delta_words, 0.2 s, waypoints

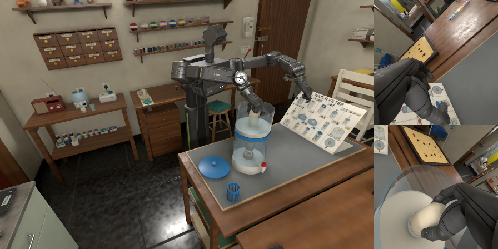R 320 468 837, 0 100 0, 76 0 -65, 42, tips 12 7 105, 20 61 106, 5 63 105, -8 34 48, -18 35 43. L 662 506 1035, -1 100 0, -39 0 92, 34, tips 13 -7 93, 13 -71 93, 5 -37 62, -8 -34 56, -18 -33 50. Base. Camera 1570, -3 52 86, 100 7 0

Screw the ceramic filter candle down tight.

R left 1 down 1 near 2 cw 20 close 14t504533493i498484496m500485495r500501499l500499501 L left 1 near 1 cw 1 open 1t500500500i500500500m500500499r500500499l500500500 B500500500
